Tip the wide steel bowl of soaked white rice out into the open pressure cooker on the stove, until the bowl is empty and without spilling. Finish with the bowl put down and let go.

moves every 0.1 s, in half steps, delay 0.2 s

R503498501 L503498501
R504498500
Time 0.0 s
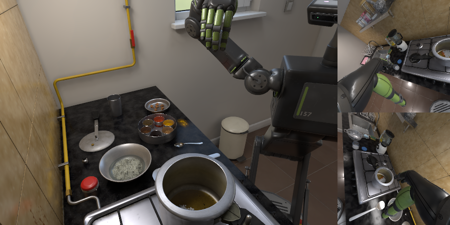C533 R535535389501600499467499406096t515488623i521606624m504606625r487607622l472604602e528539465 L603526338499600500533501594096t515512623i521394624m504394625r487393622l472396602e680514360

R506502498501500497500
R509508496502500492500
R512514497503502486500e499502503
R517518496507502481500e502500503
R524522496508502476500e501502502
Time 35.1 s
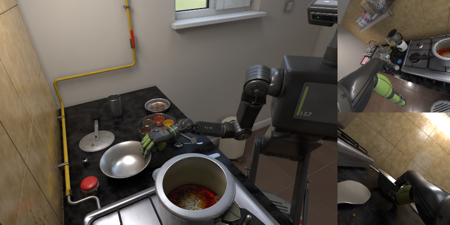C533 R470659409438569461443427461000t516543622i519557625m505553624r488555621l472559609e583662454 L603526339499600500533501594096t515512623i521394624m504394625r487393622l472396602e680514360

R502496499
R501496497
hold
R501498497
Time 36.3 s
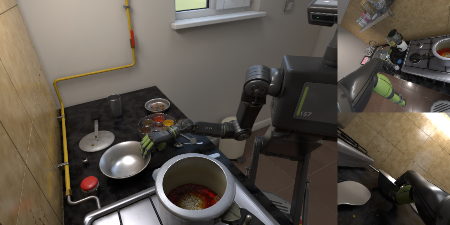C533 R469659409439569461443427461000t516543622i519557625m505553624r488555621l472559609e582662453 L603526339500600500533501594096t515512623i521394624m504394625r487393622l472396602e680514360

Rt500498500i499503500m500503500r500503500l500503500
Rt500496499i499505499m500505500r500504500
Rt499484500i500514499m500513500r500514500l499512500
Rt499481501i501511500m500513501l499512500
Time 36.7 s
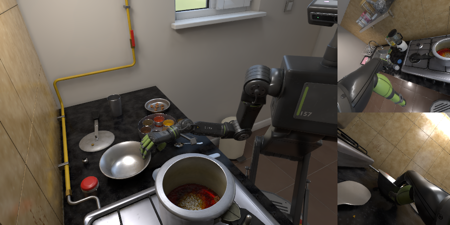C533 R469659409438569461443427461003t516540623i519560626m505555624r488556621l472560609e582662453 L603526339499600500533501594096t515512623i521394624m504394625r487393622l472396602e680514360

Rt499485501i502507500m499510501l500509500
Rt500495501m499505501r500504500l501504500
hold
Rt500498500i501503500m500505500r500505500l501504500
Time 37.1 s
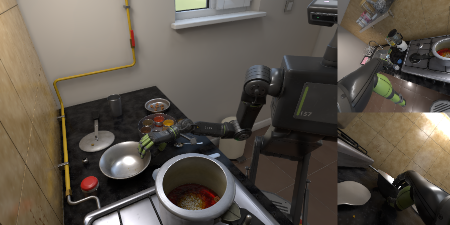C533 R469659409438569461443427461032t515522624i520571625m504569625r487569621l472572609e582662454 L603526339499600500533501594096t515512623i521394624m504394625r487393622l472396602e680514360

R506490501t500487500i500514500m500515500r500513501l501512500
R512480504r500513500
R523460509i500510500r500510500
R532438513m500503500l499504499
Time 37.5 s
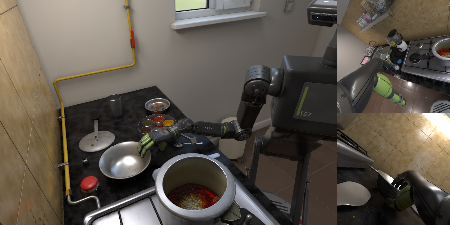C533 R470658409438569461443427461047t515516624i521578625m504579625r487578622l473581610e583662454 L603526339500600500533501594096t515512623i521394624m504394625r487393622l472396602e680514360

R538424514e504498507
R538418514t500499500e496496512
R535416513e485496514
R532418513e478494514
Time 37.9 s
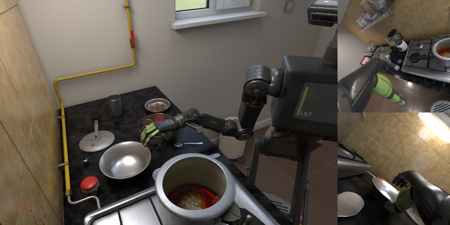C533 R477644412438569461443427461060t515510624i521584625m504584625r487585622l472587609e585662454 L604526338499600500533500594096t515512623i521394624m504394625r487393622l472396602e680514360

R524436508502500499500e477494512
R517458504e480496510
R508476502
hold
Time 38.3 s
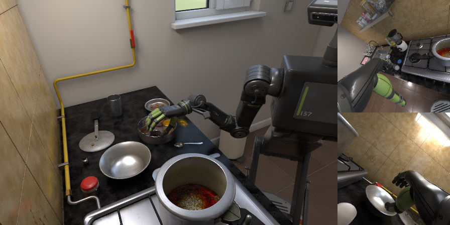C533 R482629414439569462443428461060t515509624i521584625m504584625r487585622l472587609e581661457 L603526339500600500533501594096t515512623i521394624m504394625r487393622l472396602e679514360

hold
hold
hold
hold
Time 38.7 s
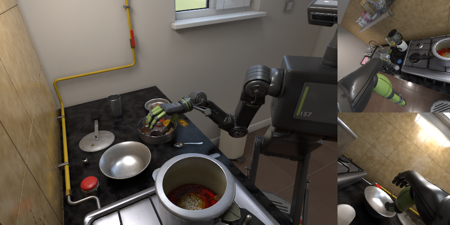C533 R483627414439569462443428461060t515509624i521584625m504584625r487585622l472587609e579661457 L603526339499600500533501594096t515512623i521394624m504394625r487393622l472396602e680514360

hold
hold
hold
hold
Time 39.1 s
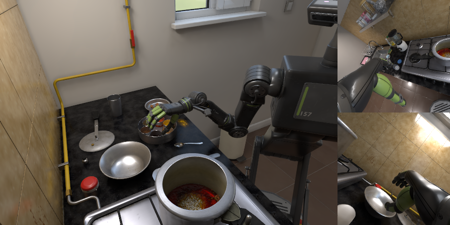C533 R483627414439569461443428461060t515509624i521584625m504584625r487585622l472587609e579661457 L603526339499600500533501594096t515512623i521394624m504394625r487393622l472396602e680514360

hold
hold
hold
hold
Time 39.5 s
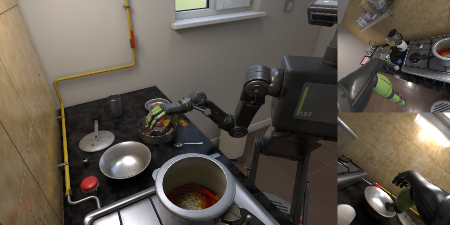C533 R483627414439569461443428461060t515509624i521584625m504584625r487585622l472587609e580661457 L603526339499600500533501594096t515512623i521394624m504394625r487393622l472396602e680514360

hold
hold
hold
hold
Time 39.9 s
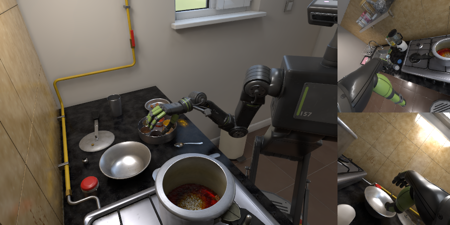C533 R483627414439569461443428461060t515509624i521584625m504584625r487585622l472587609e580661457 L603526339499600500533501594096t515512623i521394624m504394625r487393622l472396602e680514360

hold
hold
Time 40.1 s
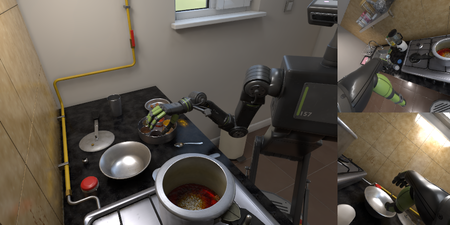C533 R483627414439569461443428461060t515509624i521584625m504584625r487585622l472587609e580661457 L603526339499600500533501594096t515512623i521394624m504394625r487393622l472396602e680514360

hold
hold
hold
hold
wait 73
done
